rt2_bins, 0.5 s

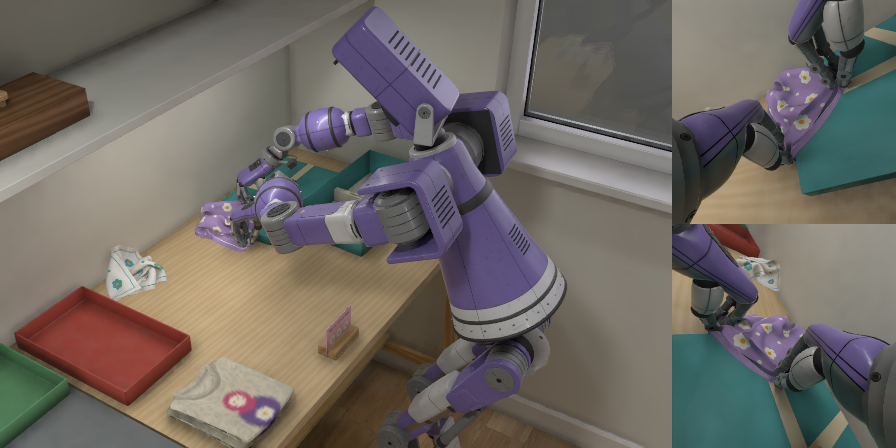R 677 -180 43, 3 3 -100, 75 66 4, 0, tips 15 38 125, 22 50 126, 5 53 126, -13 47 122. L 618 -64 16, 4 0 -100, -99 -15 -4, 0, tips 14 -36 125, 20 -50 126, 4 -50 125, -12 -47 122. Base. Camera -448 1443 1281, 39 -74 -55, -89 -46 0

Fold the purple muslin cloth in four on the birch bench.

0 129 129 130 128 128 128 255 128 128 128 128 128 128 128 128 128 128 128 128 129 129 130 128 128 128 255 128 128 128 128 128 128 128 128 128 128 128 128 128 128 128
